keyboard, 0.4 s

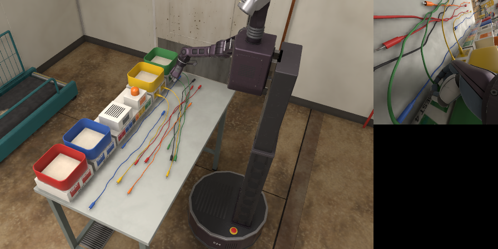R -30 1235 1654, -24 90 36, -40 24 -88, 0, tips 15 31 90, 16 44 92, 5 37 53, -9 34 48, -18 34 43. Base. Camera 1262, 3 70 71, 100 -4 0

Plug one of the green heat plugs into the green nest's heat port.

> z12 thumb -2 -15 5 index -4 19 6 middle 0 0 5 ring 0 0 5 little 0 -1 5
